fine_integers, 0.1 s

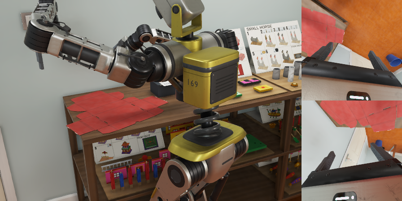R 513 -9 272, 66 39 -65, -75 45 -49, 110. L 452 297 348, 0 0 -100, 0 100 0, 110. Base. Camera -781 866 718, 71 -59 -38, -66 -75 -4
51326,-874,27155,-13118,18594,-883,11000,45249,29669,34836,2,-31411,9,11000,0,0,0

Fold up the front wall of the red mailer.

49150,-2347,24944,-11393,21937,559,11000,45236,29662,34806,4,-31411,4,11000,-30,-8,2
